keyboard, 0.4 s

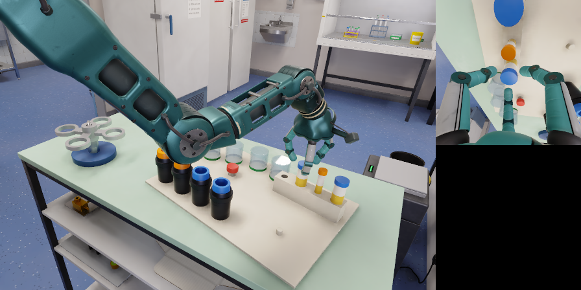R 239 400 651, 3 99 14, -95 7 -29, 48, tips 0 -33 153, 28 16 153, -28 16 152. Base. Camera 528, 2 48 88, 100 -3 0

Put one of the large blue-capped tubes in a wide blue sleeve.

> f10 x23 thumb 0 14 0 index -12 -7 0 middle 10 -6 0
